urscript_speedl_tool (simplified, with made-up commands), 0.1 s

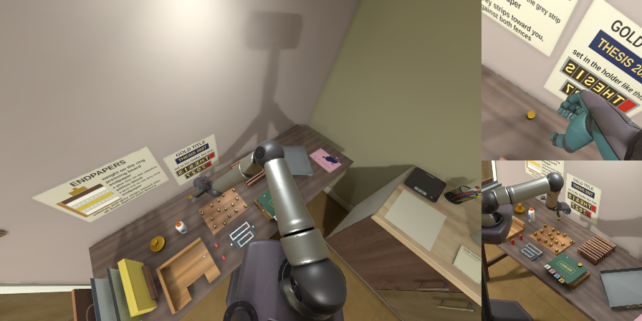R -247 866 452, -23 97 8, -62 -21 75, 38, tips 15 20 125, 21 73 126, 4 73 126, -13 73 122, -28 76 110. Base. Camera 974, 0 79 61, 100 0 0

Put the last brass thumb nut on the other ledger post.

speedl(in_tool([0.093, 0.101, 0.068, 0.51, -0.17, -0.66]), a=5)
rq_move(155)
set_thumb([0.000, 0.000, 0.000])
set_index([0.000, 0.000, 0.000])
set_middle([0.000, 0.000, 0.000])
set_ring([0.000, 0.000, 0.000])
set_little([0.000, 0.000, 0.000])
set_base([0.000, 0.000, 0.00])
